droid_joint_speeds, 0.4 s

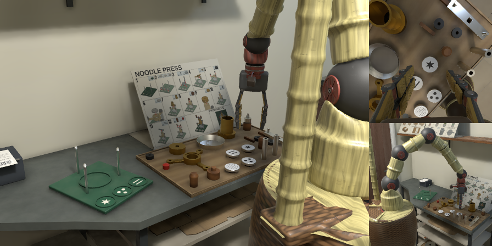R joints 15 22 29 92 0 36 22, 577 -147 917, -1 0 -100, -61 -79 0, 66. Torso joints 261. Base. Camera -429 566 1372, 85 -39 -35, -41 -91 1

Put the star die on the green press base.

[0.00, 0.12, 0.06, -0.05, 0.00, -0.12, 0.00, 0.50, 0.000, 0.000, 0.000, 0.000]
